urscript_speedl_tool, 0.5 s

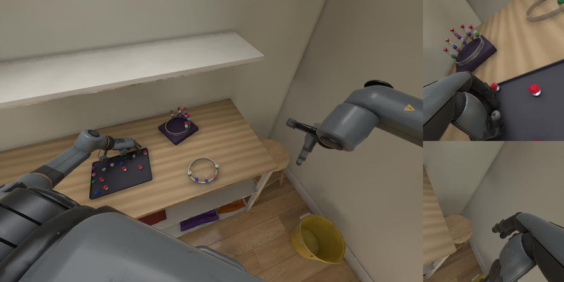R 306 427 309, 0 100 0, 61 0 79, 96, tips 17 -13 122, 29 106 123, 6 107 125, -18 107 121. L -400 700 466, -1 100 -1, -74 -1 -68, 22, tips 17 -28 124, 25 -67 125, 6 -66 125, -13 -40 66. Camera 1500, 0 78 63, 100 0 0

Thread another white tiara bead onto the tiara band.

speedl(in_tool([0.000, 0.000, 0.000, 0.00, 0.00, 0.00]), a=5) # right
rq_move(0) # right
set_thumb([0.000, 0.000, 0.000]) # right
set_index([0.000, 0.000, 0.000]) # right
set_middle([0.000, 0.000, 0.000]) # right
set_ring([0.000, 0.000, 0.000]) # right
speedl(in_tool([0.001, 0.003, 0.000, 0.00, 0.00, 0.00]), a=5) # left
rq_move(197) # left
set_thumb([0.000, 0.000, 0.000]) # left
set_index([0.000, 0.000, 0.000]) # left
set_middle([0.000, 0.000, 0.000]) # left
set_ring([0.000, 0.000, 0.000]) # left
